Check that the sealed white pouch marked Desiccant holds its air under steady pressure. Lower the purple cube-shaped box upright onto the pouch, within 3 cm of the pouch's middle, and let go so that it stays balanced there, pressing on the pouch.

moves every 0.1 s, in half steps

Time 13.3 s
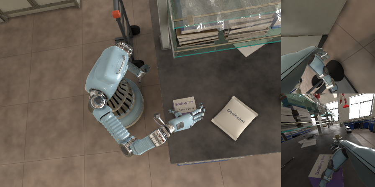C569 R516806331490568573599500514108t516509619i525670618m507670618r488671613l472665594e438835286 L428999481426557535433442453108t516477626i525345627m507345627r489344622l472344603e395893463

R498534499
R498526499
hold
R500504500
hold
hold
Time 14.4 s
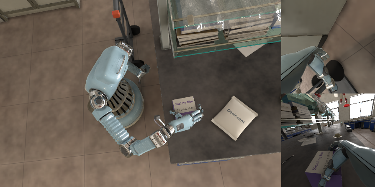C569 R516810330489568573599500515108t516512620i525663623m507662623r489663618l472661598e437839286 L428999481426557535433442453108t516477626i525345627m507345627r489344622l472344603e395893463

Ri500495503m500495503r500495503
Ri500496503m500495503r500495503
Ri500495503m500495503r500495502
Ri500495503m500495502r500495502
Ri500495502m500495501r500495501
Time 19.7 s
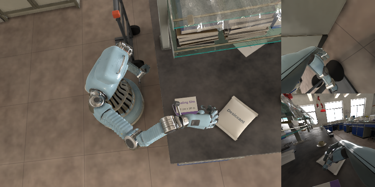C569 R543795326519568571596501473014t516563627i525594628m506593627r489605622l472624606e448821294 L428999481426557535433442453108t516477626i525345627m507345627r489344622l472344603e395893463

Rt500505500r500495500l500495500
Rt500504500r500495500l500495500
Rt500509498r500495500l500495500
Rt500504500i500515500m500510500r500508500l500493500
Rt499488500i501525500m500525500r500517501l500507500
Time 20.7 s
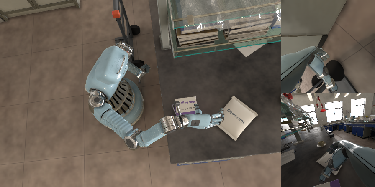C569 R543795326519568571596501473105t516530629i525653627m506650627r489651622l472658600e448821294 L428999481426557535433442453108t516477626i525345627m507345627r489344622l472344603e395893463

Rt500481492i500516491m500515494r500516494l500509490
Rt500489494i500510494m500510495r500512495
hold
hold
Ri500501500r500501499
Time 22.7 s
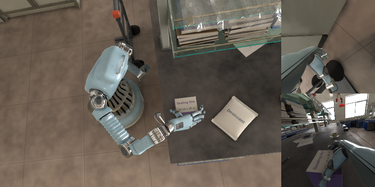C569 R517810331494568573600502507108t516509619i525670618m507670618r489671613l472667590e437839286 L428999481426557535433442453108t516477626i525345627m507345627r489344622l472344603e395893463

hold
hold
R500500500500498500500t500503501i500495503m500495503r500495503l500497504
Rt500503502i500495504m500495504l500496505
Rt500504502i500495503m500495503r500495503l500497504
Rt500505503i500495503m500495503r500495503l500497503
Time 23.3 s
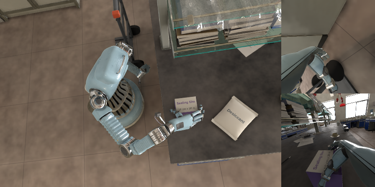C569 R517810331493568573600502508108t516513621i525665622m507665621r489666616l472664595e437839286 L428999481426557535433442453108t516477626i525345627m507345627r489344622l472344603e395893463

Rt500505503i500495503m500495503r500495503l500497504
Rt500504503i500496503m500496503r500495503l500497503
Rt500503503i500496503m500496503r500495503l500495505
Rt500504502i500495503m500495503r500495503l500497503
Rt500504501i500495502m500495502r500495502
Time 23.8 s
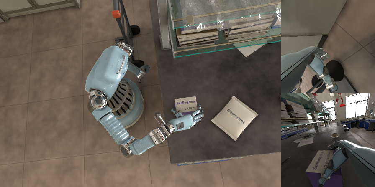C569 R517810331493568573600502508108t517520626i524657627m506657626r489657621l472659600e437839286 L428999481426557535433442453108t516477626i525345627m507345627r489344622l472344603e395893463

Rt499502500i500495501m500495501r500495501
Rt499498500i500495501m500495501r499494501
Rt500497499i500499500m500499500r499494501
Rt500504501i500495502m500497501r500498501
Rt500512502i500490503m500495501r500498501l500499501
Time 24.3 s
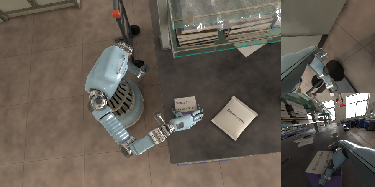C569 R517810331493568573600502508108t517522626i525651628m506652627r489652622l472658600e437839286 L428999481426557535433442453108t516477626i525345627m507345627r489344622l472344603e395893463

Rt500518504i500485504m500492502r500496501
Rt499514503r500495501l500499501
Rt500516502i499484503m500490501r500495501
hold
hold
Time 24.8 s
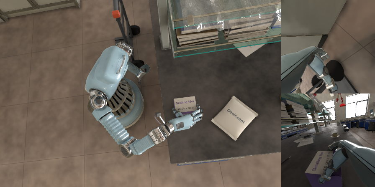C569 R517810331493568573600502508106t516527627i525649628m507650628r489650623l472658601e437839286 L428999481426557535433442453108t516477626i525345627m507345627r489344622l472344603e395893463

Rr500495501
hold
hold
R500488500
R500474500
R499464502
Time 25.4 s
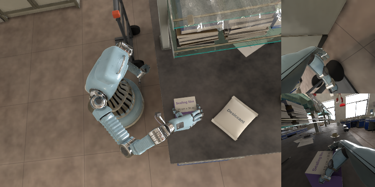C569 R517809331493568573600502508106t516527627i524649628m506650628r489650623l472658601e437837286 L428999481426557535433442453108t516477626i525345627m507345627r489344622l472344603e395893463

R499464502
R500474500
R498486499
hold
hold
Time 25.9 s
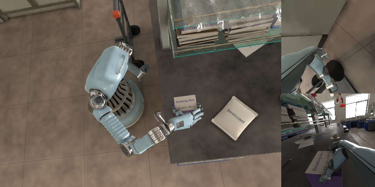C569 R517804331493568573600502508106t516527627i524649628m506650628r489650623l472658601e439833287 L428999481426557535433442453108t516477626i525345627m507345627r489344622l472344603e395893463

hold
hold
hold
R497496501
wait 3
R503480499t501514503r500494501l500499501
R508464497
R530458495500506500500
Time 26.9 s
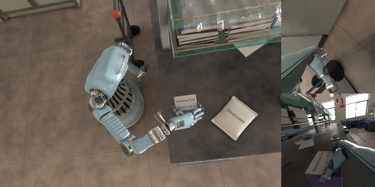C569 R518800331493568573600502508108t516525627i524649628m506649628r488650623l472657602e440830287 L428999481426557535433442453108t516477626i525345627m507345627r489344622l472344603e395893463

R554464492500514500500
R573476490501524498500
R581488488501534498500
R582496486501538498500
R575496490499538497500
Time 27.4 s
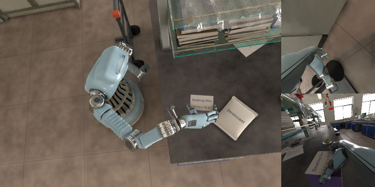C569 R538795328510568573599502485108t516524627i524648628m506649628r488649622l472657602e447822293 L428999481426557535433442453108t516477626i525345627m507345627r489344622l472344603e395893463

R571496489499540497500
R571498489501540498500
R572498492501538498500
R572496492499538497500
R577496490499540497500
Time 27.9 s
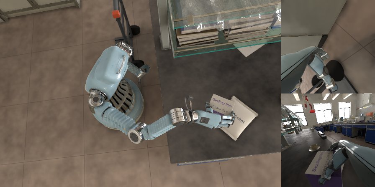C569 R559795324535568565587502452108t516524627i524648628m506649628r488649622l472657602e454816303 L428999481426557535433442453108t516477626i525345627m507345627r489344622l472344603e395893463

R582498491501538498500
R581502492501534498500
R573508493499528497500
R553518494498516499500
R530524495
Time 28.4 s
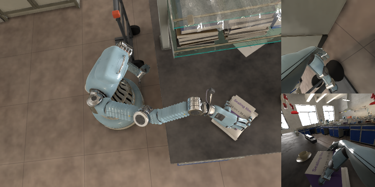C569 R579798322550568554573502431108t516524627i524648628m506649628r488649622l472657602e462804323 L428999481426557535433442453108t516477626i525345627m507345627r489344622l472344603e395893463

R512516495
hold
hold
hold
hold
R498496499
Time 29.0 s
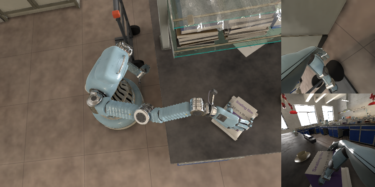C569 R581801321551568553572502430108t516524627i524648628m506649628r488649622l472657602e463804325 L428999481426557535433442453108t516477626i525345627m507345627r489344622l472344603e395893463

hold
hold
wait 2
R499502502501500498500
R500508504
R499512502t502517502i499487502m500492501r500494502
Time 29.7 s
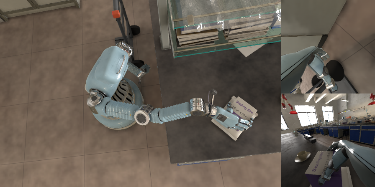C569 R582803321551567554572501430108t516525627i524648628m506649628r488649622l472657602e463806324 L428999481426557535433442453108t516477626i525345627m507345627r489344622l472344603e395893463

R497508501502500501500
R497504501
R497504501
R497502501
hold
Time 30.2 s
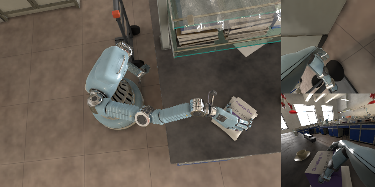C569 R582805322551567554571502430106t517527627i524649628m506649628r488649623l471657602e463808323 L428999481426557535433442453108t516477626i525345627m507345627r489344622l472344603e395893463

hold
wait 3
R499498502t500510502i500489502m500494501r500496501
Rt500503501i500496501m500498500r500499500
R498496499t500499500i500501500m500501500r500501500l500501499
Rt500498500i500504500m500503500r500503500l500503497
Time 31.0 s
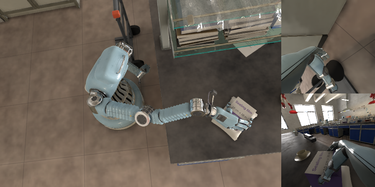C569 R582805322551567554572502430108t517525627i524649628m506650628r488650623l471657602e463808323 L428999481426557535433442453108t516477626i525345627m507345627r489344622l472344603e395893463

Rt500496499i500505500m500505500r500503500l500505496
Rt500487492i500519490m500517492r500519491l500509491
Rt500487493i500518490m500516491r501517492l500507492
Ri501512492m501513492r501514492
hold
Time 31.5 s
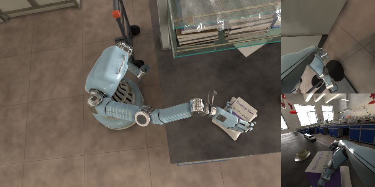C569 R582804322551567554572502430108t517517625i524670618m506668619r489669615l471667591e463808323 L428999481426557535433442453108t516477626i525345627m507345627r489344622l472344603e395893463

Rt499493495
Rt499497498
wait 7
R498496499
R494482495
R486464488
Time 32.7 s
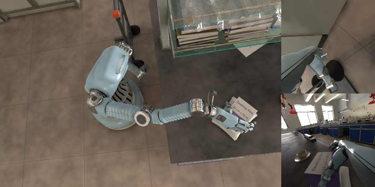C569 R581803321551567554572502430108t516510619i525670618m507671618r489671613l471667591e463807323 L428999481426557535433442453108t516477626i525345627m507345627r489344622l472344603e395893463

R479444480
R473432475
R459426474
R448428475
R441438479
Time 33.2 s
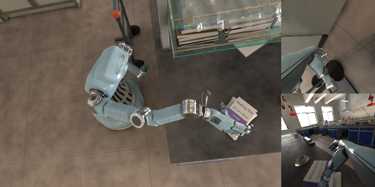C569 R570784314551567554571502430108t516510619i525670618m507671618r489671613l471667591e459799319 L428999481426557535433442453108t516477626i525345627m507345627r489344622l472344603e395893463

R440452485e475498449
R447466488
R457474491
R477484497
hold
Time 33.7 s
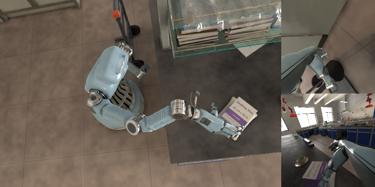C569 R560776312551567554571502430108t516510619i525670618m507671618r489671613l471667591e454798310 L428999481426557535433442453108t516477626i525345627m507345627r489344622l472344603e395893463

R500502500500500500500
hold
hold
R499500502
hold
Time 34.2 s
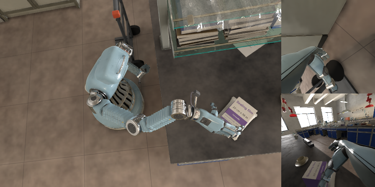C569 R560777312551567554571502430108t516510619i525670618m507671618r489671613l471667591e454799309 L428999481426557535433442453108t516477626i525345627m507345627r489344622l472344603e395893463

hold
hold
hold
hold
hold
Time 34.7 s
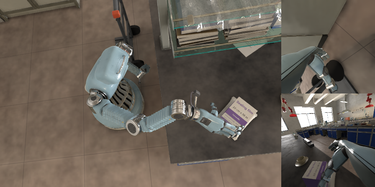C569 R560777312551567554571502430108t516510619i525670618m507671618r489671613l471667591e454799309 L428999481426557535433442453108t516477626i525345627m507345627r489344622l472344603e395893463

done
